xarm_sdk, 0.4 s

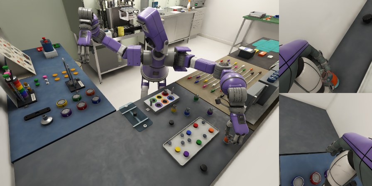R 402 -418 307, 0 0 -100, 100 0 0, 96, tips 15 -12 123, 21 106 124, 4 106 125, -13 107 122. L 719 341 48, 1 0 -100, -99 -15 -1, 24, tips 15 -28 124, 24 -66 125, 6 -67 125, -10 -40 65. Base. Camera 1146 -97 672, -77 -3 -64, -5 100 1
right.set_servo_cartesian([402.5, -417.6, 307.0, -180.0, 0.0, 90.0])
right.set_gripper_position(850)
right.move_thumb(14.9, -12.0, 123.1)
right.move_index(21.1, 105.6, 124.2)
right.move_middle(3.9, 106.3, 125.3)
right.move_ring(-12.6, 106.7, 121.6)
left.set_servo_cartesian([719.1, 341.1, 47.5, -179.7, -0.2, -81.5])
left.set_gripper_position(212)
left.move_thumb(15.1, -27.6, 123.9)
left.move_index(23.6, -66.5, 125.0)
left.move_middle(6.3, -66.6, 124.7)
left.move_ring(-10.1, -40.4, 64.7)
base.move(0.0, 0.0, 0.0)

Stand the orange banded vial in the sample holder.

right.set_servo_cartesian([402.2, -417.9, 307.0, -180.0, 0.0, 90.0])
left.set_servo_cartesian([671.0, 286.4, 87.3, -179.5, -0.2, -84.5])
left.set_gripper_position(72)
left.move_thumb(17.1, -44.2, 119.1)
left.move_index(22.5, -57.3, 122.1)
left.move_middle(6.2, -57.4, 121.7)
left.move_ring(-10.1, -40.4, 60.2)
base.move(0.1, 0.0, 0.0)
